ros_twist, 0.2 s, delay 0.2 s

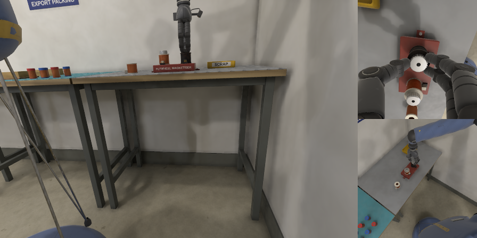R 795 0 907, 0 0 -100, -78 -62 0, 27, tips 0 -25 176, 15 25 178, -15 24 178. Base. Camera 107 -602 845, 68 66 -31, 69 -73 -5

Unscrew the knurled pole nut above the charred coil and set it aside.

twist: {linear: {x: 0.000, y: 0.001, z: 0.001}, angular: {x: -0.01, y: 0.00, z: 1.95}}
gripper: {position: 0.013}
thumb: {thumb_x: 0.000, thumb_y: 0.000, thumb_z: 0.000}
index: {index_x: 0.000, index_y: 0.000, index_z: 0.000}
middle: {middle_x: 0.000, middle_y: 0.000, middle_z: 0.000}
cmd_vel: {linear: {x: 0.000, y: 0.000}, angular: {z: 0.00}}
